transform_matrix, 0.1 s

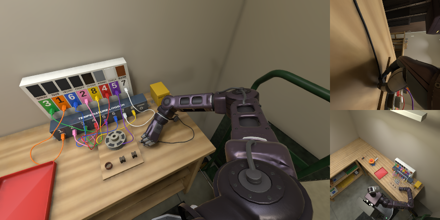R 428 -176 12, 42 51 -74, -77 63 0, 9, tips 12 24 105, 13 54 106, 6 37 58, -8 34 52, -18 33 47. Base. Head -37 46. Camera 115 -51 551, 56 -42 -72, -60 -80 0
matrix: -0.471 -0.773 0.425 0.428 -0.577 0.634 0.515 -0.176 -0.667 -0.002 -0.745 0.012; gripper: 0.009; thumb: 0.012 0.024 0.105; index: 0.013 0.054 0.106; middle: 0.006 0.037 0.058; ring: -0.008 0.034 0.052; little: -0.018 0.033 0.047
base: 0.000 0.000 0.000
head: -0.644 0.803

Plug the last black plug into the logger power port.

matrix: -0.471 -0.773 0.425 0.429 -0.577 0.634 0.515 -0.176 -0.667 -0.003 -0.745 0.012; index: 0.012 0.054 0.106; middle: 0.006 0.037 0.061; ring: -0.008 0.034 0.054; little: -0.017 0.032 0.049
